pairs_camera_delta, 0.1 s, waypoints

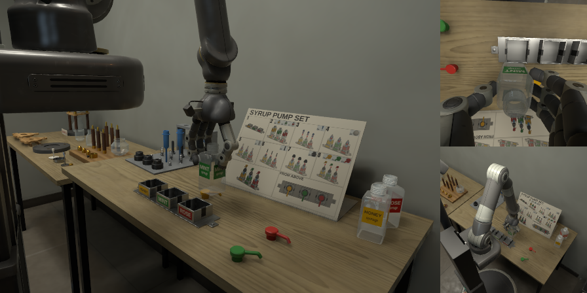R -20 32 811, -4 97 25, -69 -21 69, 52, tips 0 -37 175, 30 35 178, 0 38 178, -30 35 178. Base. Camera 381, 3 -97 -23

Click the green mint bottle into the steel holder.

position x=-68 y=-16 z=+23 rotation rx=-0.3 ry=+2.4 rz=+0.5 grip=-15 thumb thumb_x=+0 thumb_y=+18 thumb_z=-5 index index_x=+0 index_y=-10 index_z=-2 middle middle_x=+0 middle_y=-14 middle_z=-3 ring ring_x=+0 ring_y=-10 ring_z=-2
